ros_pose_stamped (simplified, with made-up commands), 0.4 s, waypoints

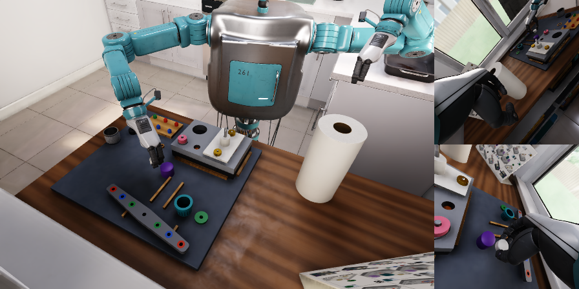R 566 -278 92, 1 -1 -100, 78 62 0, 23, tips 16 27 124, 24 65 125, 6 65 125. L 330 298 280, -1 0 -100, -87 50 1, 12, tips 17 -27 106, 18 -66 108, 7 -43 74. Base. Camera 1066 -28 650, -72 -9 -68, -14 99 2
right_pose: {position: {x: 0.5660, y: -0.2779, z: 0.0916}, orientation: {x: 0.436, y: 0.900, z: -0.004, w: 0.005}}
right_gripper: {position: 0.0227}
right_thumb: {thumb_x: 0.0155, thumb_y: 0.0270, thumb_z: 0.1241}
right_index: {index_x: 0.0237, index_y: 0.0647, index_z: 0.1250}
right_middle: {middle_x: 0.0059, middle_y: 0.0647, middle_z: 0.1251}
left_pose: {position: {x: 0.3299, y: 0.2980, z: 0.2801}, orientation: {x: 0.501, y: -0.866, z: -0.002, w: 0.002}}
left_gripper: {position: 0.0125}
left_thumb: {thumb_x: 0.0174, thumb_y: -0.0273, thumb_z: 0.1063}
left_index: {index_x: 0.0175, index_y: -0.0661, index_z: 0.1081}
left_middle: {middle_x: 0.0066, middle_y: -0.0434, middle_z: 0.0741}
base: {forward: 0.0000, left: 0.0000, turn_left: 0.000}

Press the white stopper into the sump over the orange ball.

right_pose: {position: {x: 0.5064, y: -0.2055, z: 0.1145}, orientation: {x: 0.587, y: 0.810, z: 0.000, w: -0.001}}
right_gripper: {position: 0.0083}
right_thumb: {thumb_x: 0.0164, thumb_y: 0.0379, thumb_z: 0.1214}
right_index: {index_x: 0.0228, index_y: 0.0591, index_z: 0.1234}
right_middle: {middle_x: 0.0057, middle_y: 0.0592, middle_z: 0.1232}
left_gripper: {position: 0.0128}
left_thumb: {thumb_x: 0.0174, thumb_y: -0.0270, thumb_z: 0.1068}
left_index: {index_x: 0.0181, index_y: -0.0661, index_z: 0.1081}
left_middle: {middle_x: 0.0066, middle_y: -0.0436, middle_z: 0.0736}
